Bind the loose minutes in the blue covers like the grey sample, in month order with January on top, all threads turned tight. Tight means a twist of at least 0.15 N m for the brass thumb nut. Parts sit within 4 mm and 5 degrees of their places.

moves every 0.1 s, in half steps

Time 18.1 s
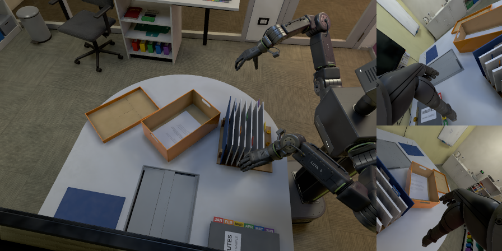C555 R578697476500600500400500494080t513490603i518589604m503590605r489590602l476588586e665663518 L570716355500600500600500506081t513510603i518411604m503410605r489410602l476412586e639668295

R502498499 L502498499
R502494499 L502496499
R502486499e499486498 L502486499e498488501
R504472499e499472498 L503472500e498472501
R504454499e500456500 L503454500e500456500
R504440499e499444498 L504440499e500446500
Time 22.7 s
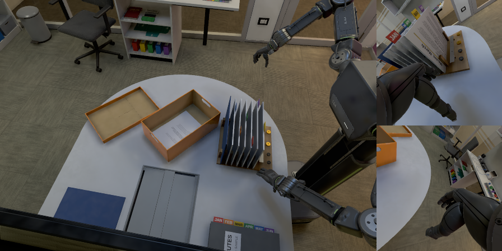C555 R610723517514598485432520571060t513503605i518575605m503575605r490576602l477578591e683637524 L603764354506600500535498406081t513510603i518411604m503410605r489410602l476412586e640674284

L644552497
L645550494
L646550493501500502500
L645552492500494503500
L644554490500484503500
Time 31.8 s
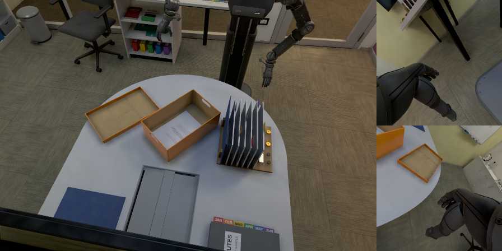C555 R467723574518598510415520452060t513503605i518575605m503575605r490576602l477578591e482637647 L655830592500600500519500598081t513510603i518411604m503410605r489410602l476412586e702722613

B484428552
B485428551
B485429551
B485431550
B485433549
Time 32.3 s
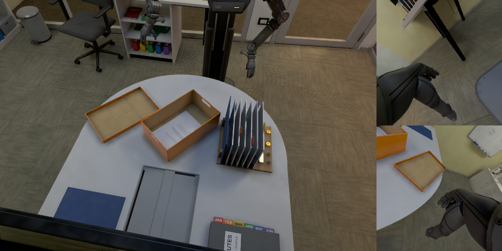C555 R444723564516598513425520437060t513503605i518575605m503575605r490576602l477578591e445637638 L626829616500600500501500600081t513510603i518411604m503410605r489410602l476412586e668722645

B486435546
B486438544
B487441542
B488445540
B489449537
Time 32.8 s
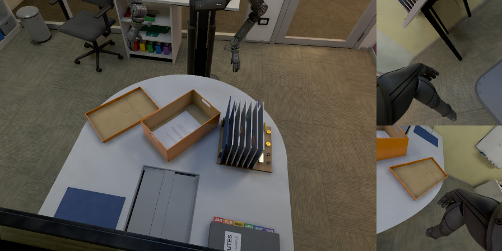C555 R427723552514598515436520426060t513503605i518575605m503575605r490576602l477578591e415637625 L598829631500600500485500599081t513510603i518411604m503410605r489410602l476412586e634722667

B489454533
B490459529
B491464526
B493469523
B494475519
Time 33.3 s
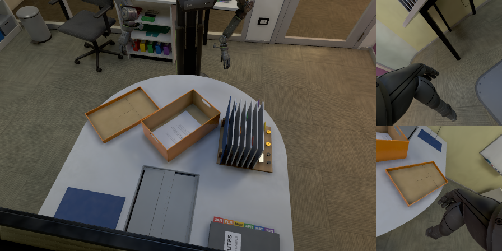C555 R417723544512598516443520420060t513503605i518575605m503575605r490576602l477578591e397637614 L579829639500600500476500597081t513510603i518411604m503410605r489410602l476412586e611722679

B495480514
B496486510
B498492506
B499496503
B498496503
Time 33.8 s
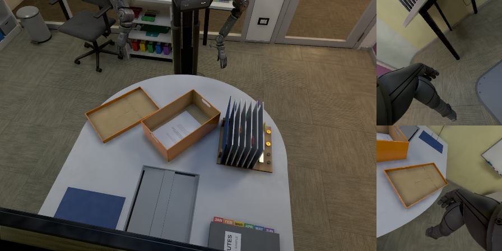C555 R415723541511598517446520419060t513503605i518575605m503575605r490576602l477578591e392637610 L574830641500600500473500596081t513510603i518411604m503410605r489410602l476412586e603722682

B496491507
B494484512
B492477516
B489472520
B487467524
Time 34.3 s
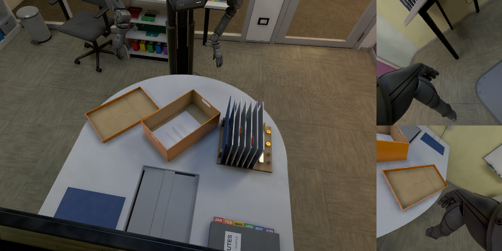C555 R409723537510598518450520416060t513503605i518575605m503575605r490576602l477578591e384637606 L564830645500600500468500595081t513510603i518411604m503410605r489410602l476412586e592722687

B486461529
B485456532
B483451536
B481447539
B479443542
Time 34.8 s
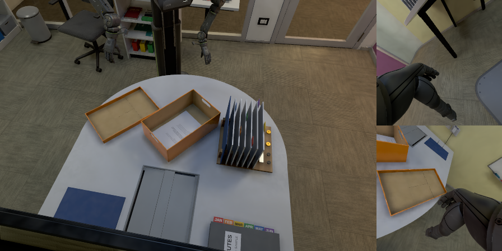C555 R399723526508598519461520410060t513503605i518575605m503575605r490576602l477578591e365637592 L538830653500600500456500590081t513510603i518411604m503410605r489410602l476412586e562722698

B478439544
B478436547
B477433549
B476431550
B476429552
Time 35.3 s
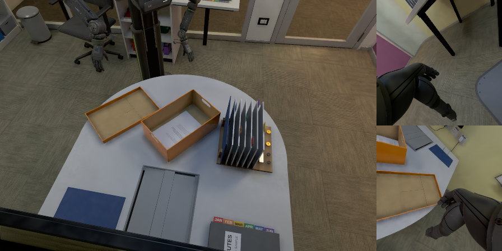C555 R385723510505598520477520405060t513503605i518575605m503575605r490576602l477578591e342637570 L500830659500600500441500581081t513510603i518411604m503410605r489410602l476412586e518722707

B476428553
B475428553
B475427553
B475427553
B476428552
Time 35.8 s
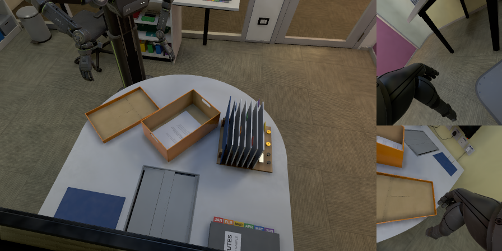C555 R374723489501598520496520402060t513503605i518575605m503575605r490576602l477578591e320637540 L459830657500600500427500568081t513510603i518411604m503410605r489410602l476412586e467722708

B476430551
B477432550
B477435548
B478438546
B479441544
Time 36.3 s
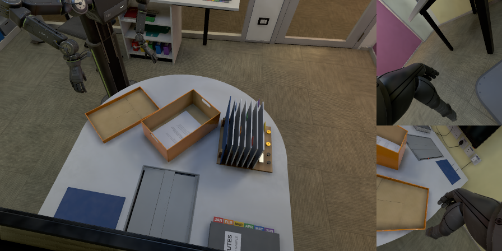C555 R368723469498598520513520403060t513503605i518575605m503575605r490576602l477578591e306637509 L422829649500600500416500555081t513510603i518411604m503410605r489410602l476412586e420722700

B480444541
B482448537
B483453534
B485458531
B486463527
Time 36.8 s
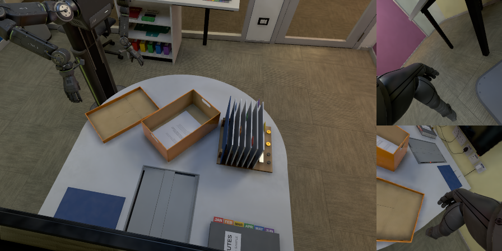C555 R365723453495598520525520405060t513503605i518575605m503575605r490576602l477578591e299637484 L396829639500600500410500544081t513510603i518411604m503410605r489410602l476412586e387722689

B488469523
B490475519
B493480515
B495486510
B497492506
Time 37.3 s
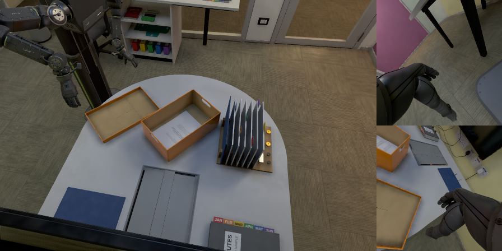C555 R365723446494598520530520407060t513503605i518575605m503575605r490576602l477578591e297637472 L386829634500600500408500538081t513510603i518411604m503410605r489410602l476412586e371722682

hold
B498496503
B496490506
B493483511
B490477515
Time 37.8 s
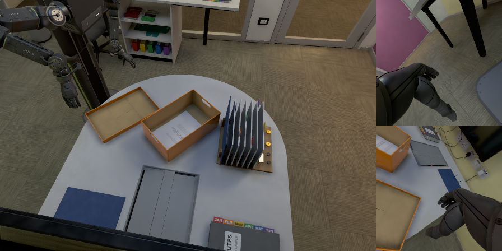C555 R365723444493598519532520408060t513503605i518575605m503575605r490576602l477578591e296637468 L381830632500600500407500536081t513510603i518411604m503410605r489410602l476412586e366722679

B488471518
B486465521
B484460525
B482456529
B481451531
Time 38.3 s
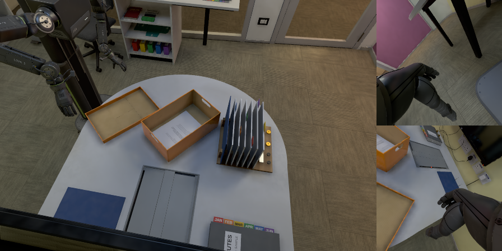C555 R363723431492598518541520411060t513503605i518575605m503575605r490576602l477578591e292637450 L362830619500600500404500528081t513510603i518411604m503410605r489410602l476412586e345722667

B479446534
B478442536
B476439539
B475436540
B474433542
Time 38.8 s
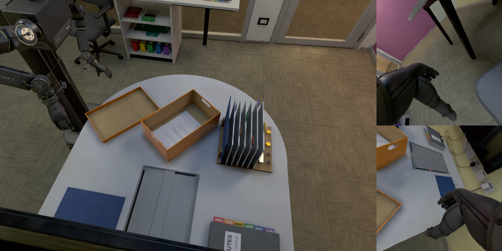C555 R362723411489598517552520417060t513503605i518575605m503575605r490576602l477578591e289637421 L335830597500600500401500515081t513510603i518411604m503410605r489410602l476412586e312722643

B474431544
B474430545
B473429545
B472428545
B472428546
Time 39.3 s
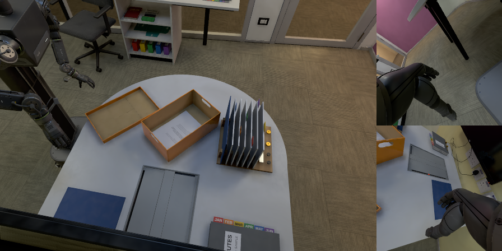C555 R364723387487598515565520427060t513503605i518575605m503575605r490576602l477578591e291637386 L308830567500600500400500498081t513510603i518411604m503410605r489410602l476412586e278722609

B473428545
B474429544
B474431543
B475434542
B475437540
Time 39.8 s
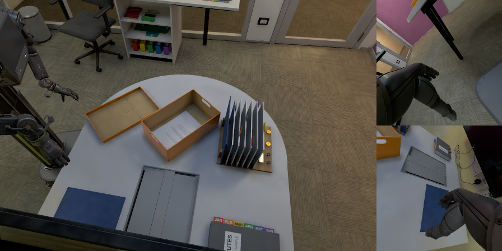C555 R370723365484598513576520438060t513503605i518575605m503575605r490576602l477578591e298637352 L287829534500600500402500483081t513510603i518411604m503410605r489410602l476412586e250722570

B477440538
B478443536
B479447534
B480451531
B483456528
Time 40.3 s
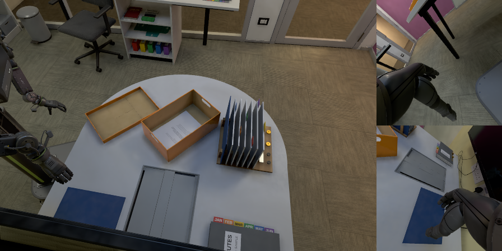C555 R377723348483598511583520448060t513503605i518575605m503575605r490576602l477578591e307637326 L273829505500600500404500471081t513510603i518411604m503410605r489410602l476412586e233722536

B485462524
B487467521
B488473517
B491478514
B493485510
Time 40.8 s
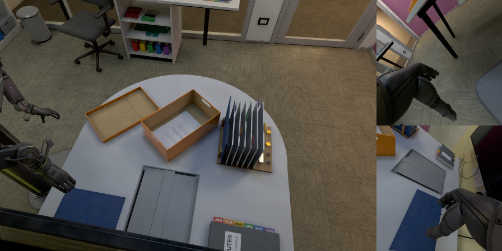C555 R382723339482598510586520453060t513503605i518575605m503575605r490576602l477578591e314637311 L268829490500600500407500464081t513510603i518411604m503410605r489410602l476412586e225722516

B496490506
hold
hold
hold
hold
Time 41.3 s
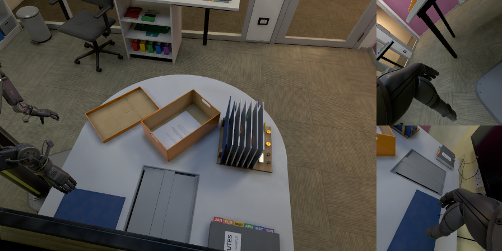C555 R382723339482598510586520454060t513503605i518575605m503575605r490576602l477578591e315637309 L268830488500600500407500464081t513510603i518411604m503410605r489410602l476412586e224722512

hold
R500502497
R514518492502498499500
R531540484502494499500
R551566471504490499500
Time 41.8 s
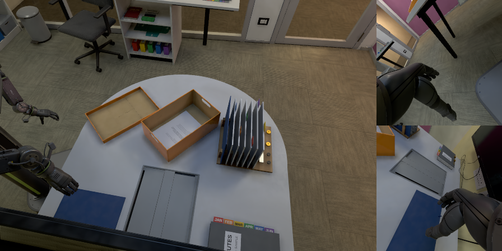C555 R385726337482598510587520455060t513503605i518575605m503575605r490576602l477578591e317638309 L267830488500600500407500464081t513510603i518411604m503410605r489410602l476412586e224722512

R565586463506488498500
R574600455508488497500
R579606452508486497500
R581608450506486495500
R581608450505486496500
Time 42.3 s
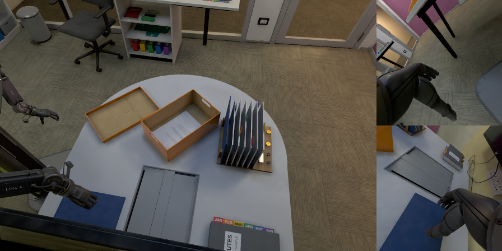C555 R400745329482597514591522464060t513503605i518575605m503576605r490576602l477578591e327653308 L268829488500600500407500464081t513510603i518411604m503410605r489410602l476412586e224722512

R580608453506486495500
R580608453506486495500
R577610453506486495500
R573610457505488496500
R560612464504490495500
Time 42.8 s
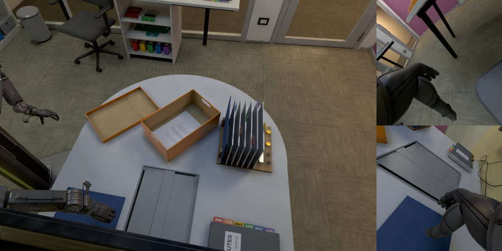C555 R415766320482597517594522474060t513503605i518575605m503576605r490576602l477578591e336677312 L268829488500600500407500464081t513510603i518411604m503410605r489410602l476412586e224722512

R546610475502492496500
R528598484
R514580492
R505552496
R502528499
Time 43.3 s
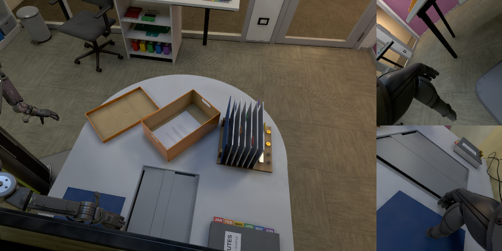C555 R420783317482597517595521477060t513503605i518575605m503576605r490576602l477578591e343695322 L268830488500600500407500464081t513510603i518411604m503410605r489410602l476412586e224722512

R500510500
hold
hold
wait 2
R498502501
R498506501
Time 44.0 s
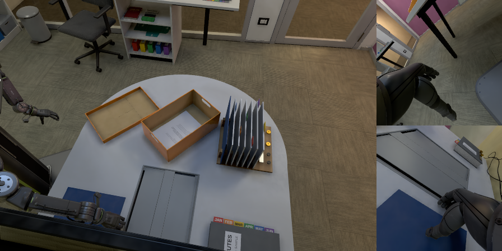C555 R420784317483597517595521477060t513503605i518575605m503576605r490576602l477578591e343696323 L268830488500600500407500464081t513510603i518411604m503410605r489410602l476412586e224722512

R498510501
R500512500
R500512500
R498512501
R497496502
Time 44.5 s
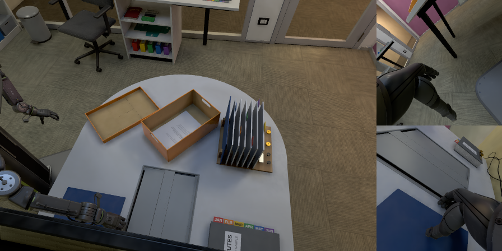C555 R420786317484597517595520477059t513503605i518575605m504574604r490576602l477578591e344698324 L267830488500600500407500464081t513510603i518411604m503410605r489410602l476412586e224722512

R497496502m500503501
Rm500503501
hold
hold
hold
R490498503
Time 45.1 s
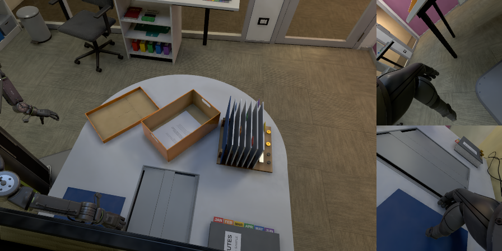C555 R420785317483597517595521477060t513503605i518575605m504576605r490576602l477578591e343698324 L268830488500600500407500464081t513510603i518411604m503410605r489410602l476412586e224722512

R481498507
R469498509
R459500512
R450500514m499500500
R443500514
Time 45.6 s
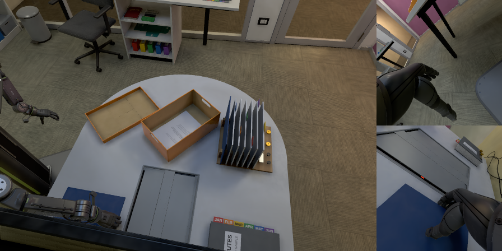C555 R414785319483597516595520477061t513503605i518575605m503578605r490576602l477578591e340693319 L268830488500600500407500464081t513510603i518411604m503410605r489410602l476412586e224722512

R437500513
R434500513m500498501
R434500513
R433500514m500497500
R433500514m500496500
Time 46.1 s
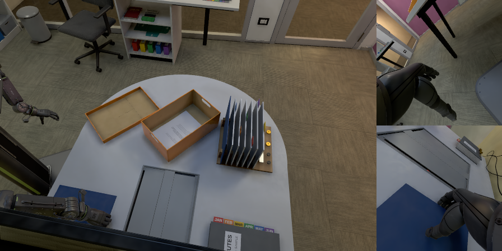C555 R402785321484597516595520477061t513503605i518575605m503577605r490576602l477578591e335685313 L268830488500600500407500464081t513510603i518411604m503410605r489410602l476412586e224722512

R433500514
R433500514
R434500516
R435500515
R440498514
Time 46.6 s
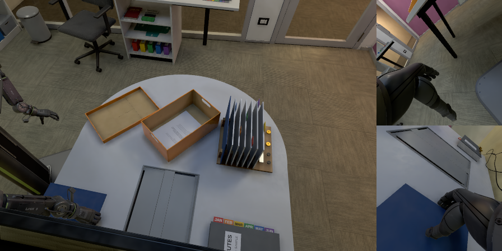C555 R390785323483597516595520477060t513503605i518575605m503576605r490576602l477578591e332678310 L268830488500600500407500464081t513510603i518411604m503410605r489410602l476412586e224722512

R457498510
hold
R488500504
hold
Rm501498499
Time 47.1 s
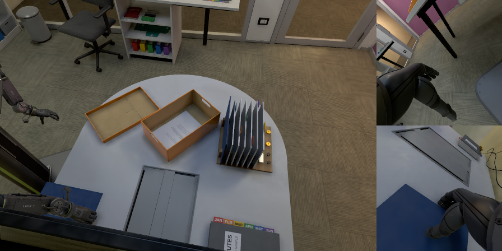C555 R385785324483597517595521477060t513503605i518575605m503575606r490576602l477578591e331676309 L268830488500600500407500464081t513510603i518411604m503410605r489410602l476412586e224722512

hold
R498496501t500502500i500498500m500499500r500497500l500495501
R503474500498500501500t500507500i500492500m500501500r500492500l500489501
R504448502494498502500t500511500i500489500r500488500l500486500
R498412507486498505500t500511500i500489500r500488500l500489500
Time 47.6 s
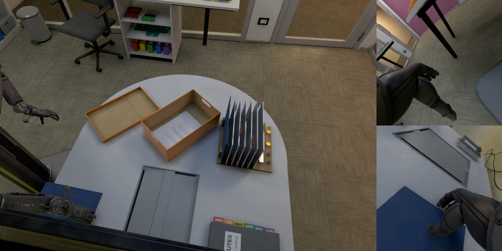C555 R386781324482597515595521477047t513511605i518566606m504575605r490566602l477564592e332673309 L268829488500600500407500464081t513510603i518411604m503410605r489410602l476412586e224722512

R483390513482502509500t500510500i500489500r500489500l500496500
R455392527487512515500t500508500i500495500r500495500l500497500
R429408539496524521500t500503500i500496500r500497500
R415430550507534525500t500499500r500502500l500501500
R413446554514540527500t500507498i500494499m500496500r500501500
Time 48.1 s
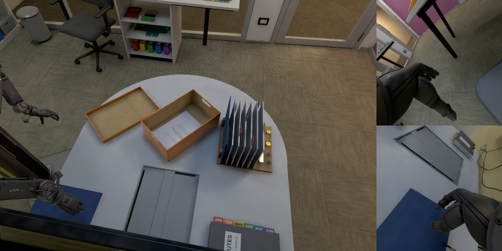C555 R376763329473595513589530465036t513518605i518558606m504575605r490560602l476561592e332653310 L268830488500600500407500464081t513510603i518411604m503410605r489410602l476412586e224722512

R422460556519540528500t500502500i500499500m500498501r500499500l500499500
R433468557524540527500i500501500m500493500
R446476557528538526500m500489500
R454482558532536526500m500488500
R467488558536536523500t500504499i500498500m500497500
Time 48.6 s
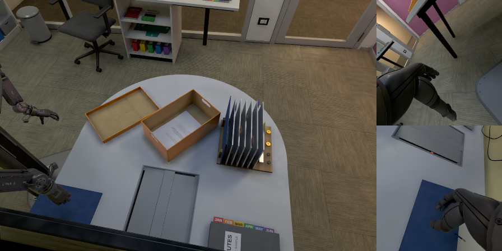C555 R364757341464586537571551451027t513521605i518558605m504562605r490558602l476560592e332644312 L268830488500600500407500464081t513510603i518411604m503410605r489410602l476412586e224722512

R477492558537534519500t501515496i500493498m500500499
R487496558538534516500t500499500i500501500m500497500
R494500558539534515500t500499500i500501500m500498500
R502504559540534512500t500492502i500504501m500495501
R510508558541534511500t500496501m500497500
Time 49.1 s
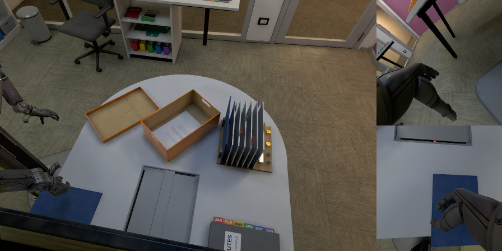C555 R362757353467569565553570452023t513523604i518557605m504559606r490558602l476560592e333646312 L268830488500600500407500464081t513510603i518411604m503410605r489410602l476412586e224722512

R517512558540534509500
R524514557540534507500
R531516557539536505500
R538518559540536502500
R546520560538536503500
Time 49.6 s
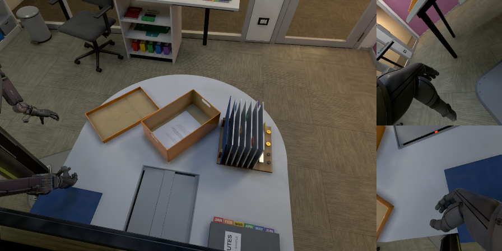C555 R368759365482547586539584463024t513521605i518557605m504558605r490558602l476560592e331657309 L268830488500600500407500464081t513510603i518411604m503410605r489410602l476412586e224722512

R554522560537538502500
R562524561537538502500
R569526560535540503500
R580528562534542502500
R588528561532542506500
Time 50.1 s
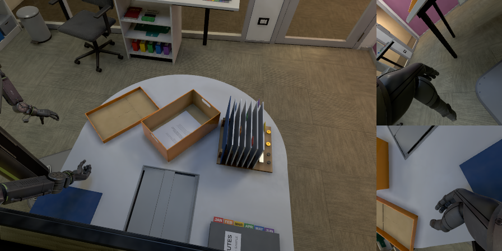C555 R381763377505524597529592475024t513521605i518557605m504558605r490558602l476560592e333673309 L268830488500600500407500464081t513510603i518411604m503410605r489410602l476412586e224722512

R598528561530544507500
R608526561527544512500e522600538
R618524558525544516500e532594548
R623522554521544521500e544580557
R626518549518542527500
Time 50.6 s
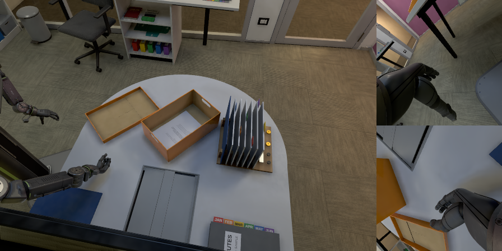C555 R404768388531509595515598486024t513521605i518557605m504558605r490558602l476560592e338692317 L268830488500600500407500464081t513510603i518411604m503410605r489410602l476412586e224722512

R621514543515538529500
R604508533509532528500
R581504523506524524500
R551500514502516516500
hold
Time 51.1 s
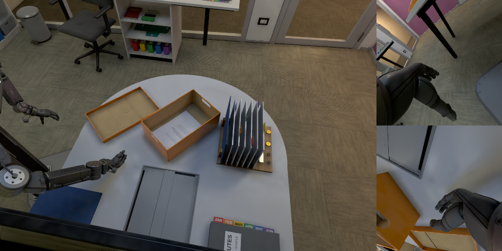C555 R422770393546510588496600491024t513521605i518557605m504558605r490558602l476560592e348698328 L268830488500600500407500464081t513510603i518411604m503410605r489410602l476412586e224722512

hold
R500498500500502500500
hold
hold
hold
B500502496
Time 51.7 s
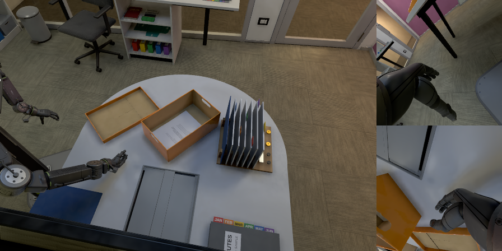C555 R422770394547510588496600491024t513521605i518557605m504558605r490558602l476560592e349698329 L268830488500600500407500464081t513510603i518411604m503410605r489410602l476412586e224722512

R500498500 B500505489
B500509480
B501513471
B501517463
B501520455
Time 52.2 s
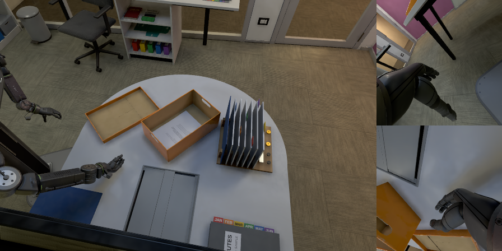C555 R418770386554510584495600491024t513521605i518557605m504558605r490558602l476560592e340698327 L271829493500600500404500471081t513510603i518411604m503410605r489410602l476412586e229722520

B501523448
B502527442
B502530436
B503532430
B503533425
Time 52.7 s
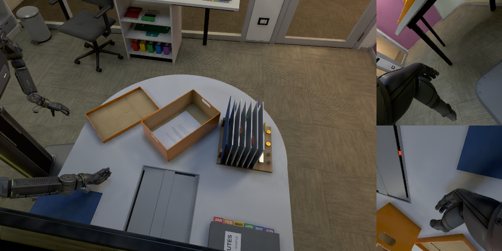C555 R404770367570510570493600493024t513521605i518557605m504558605r490558602l476560592e315698327 L283830503500600500400500493081t513510603i518411604m503410605r489410602l476412586e248722539

B503535421
B503537418
B504538415
B504539413
B504539413
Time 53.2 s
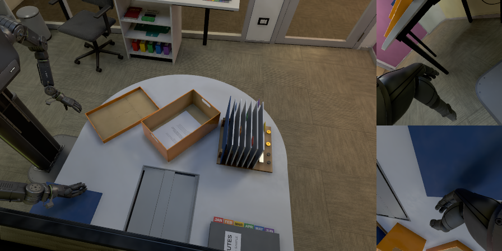C555 R377770348588510546491600495024t513521605i518557605m504558605r490558602l476560592e281698335 L302830513500600500403500522081t513510603i518411604m503410605r489410602l476412586e279722558

B504539413
B504539414
B503538416
B503537419
B503535422
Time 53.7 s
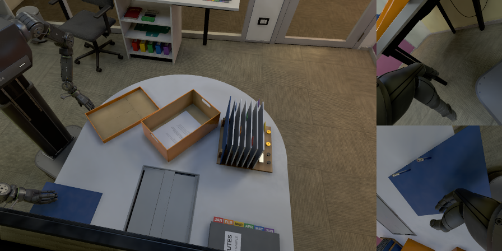C555 R346770337598510518490600498024t513521605i518557605m504558605r490558602l476560592e250698354 L324830517500600500414500551081t513510603i518411604m503410605r489410602l476412586e316722567

B503533426
B503531431
B502529437
B502526444
B502522451
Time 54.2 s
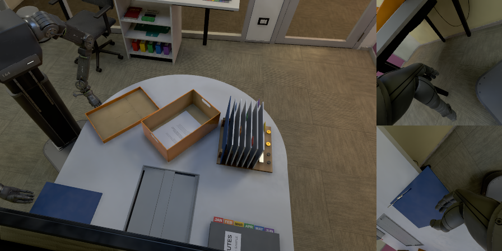C555 R320770335599510493490599500024t513521605i518557605m504558605r490558602l476560592e231698375 L342830515500600500429500570081t513510603i518411604m503410605r489410602l476412586e346722565

B501519458
B500515465
B500512473
B501508482
B501504491
